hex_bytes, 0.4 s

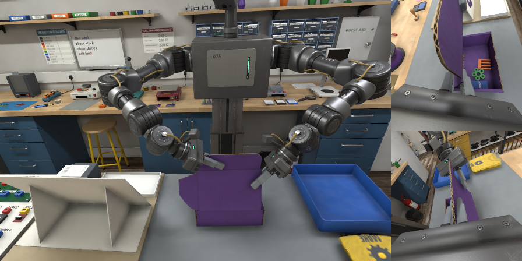R 57 436 579, 87 49 4, -2 10 -99, 3. L 170 505 561, -71 69 -16, 15 37 92, 16. Base. Camera 673, -2 47 88, 100 5 0

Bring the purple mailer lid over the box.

800800800800800800F8D81E7F98038399D079BDB9800800800
